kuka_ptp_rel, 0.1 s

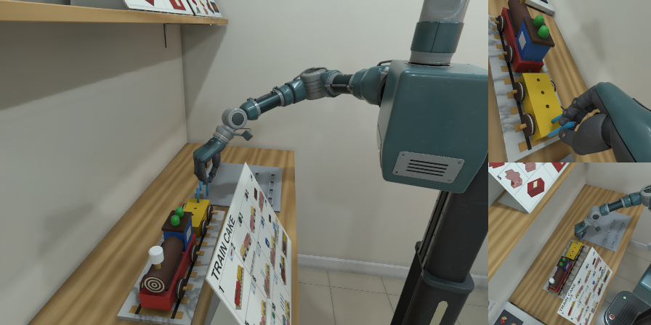R joints 79 48 -100 91 96 -32 -20, 582 -98 143, 4 6 -100, 55 83 7, 0, tips 15 38 124, 23 54 125, 7 51 125, -10 41 62, -21 40 56. Torso joints 802. Base. Camera 191 674 615, 29 -86 -43, -94 -33 3

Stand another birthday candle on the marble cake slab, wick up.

PTP_REL {A1 0.14, A2 -1.93, A3 -0.18, A4 -0.18, A5 -2.31, A6 0.11, A7 3.30}
GRIP(0.4)
